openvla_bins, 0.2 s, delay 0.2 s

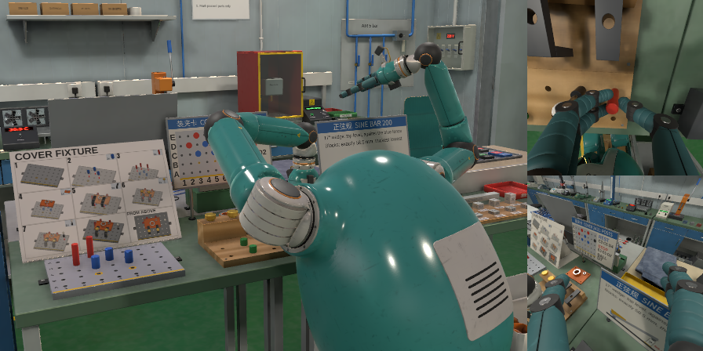R 266 -253 1700, -76 30 57, 49 -31 81, 126, tips 0 -75 146, 12 74 147, -12 74 147. L 111 121 1602, 1 97 22, 91 -11 41, 6, tips 0 12 144, 12 -11 146, -12 -12 146. Base. Camera 547, -1 -97 -23

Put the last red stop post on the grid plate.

128 128 128 128 128 128 255 128 128 128 128 128 128 128 128 128 125 105 122 128 128 128 0 128 127 128 128 128 128 128 128 128 128 128 128
